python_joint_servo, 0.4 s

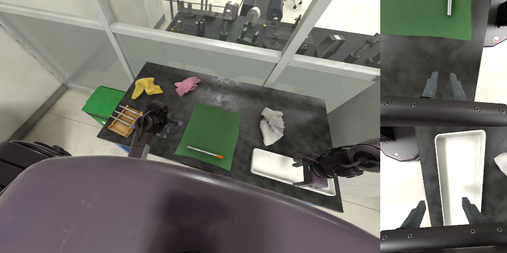R joints -49 110 7 116 -45 -6 36, 329 -388 934, 0 0 -100, 100 -4 0, 71. L joints -11 -4 6 108 -20 -97 -83, 389 222 881, 0 0 -100, -99 11 0, 22. Torso joints 866. Base. Head 15 62. Camera 116 15 1558, 45 12 -88, 26 -97 0
right.servo_j([-0.851, 1.919, 0.118, 2.030, -0.780, -0.099, 0.629])
right.gripper.move(0.071)
left.servo_j([-0.200, -0.065, 0.103, 1.889, -0.347, -1.687, -1.452])
left.gripper.move(0.022)
torso.move(0.866)
base.move(0.000, 0.000, 0.000)
head.move(0.261, 1.082)

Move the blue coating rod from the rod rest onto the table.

left.servo_j([-0.108, -0.096, 0.379, 1.829, -0.411, -1.694, -1.680])
left.gripper.move(0.025)
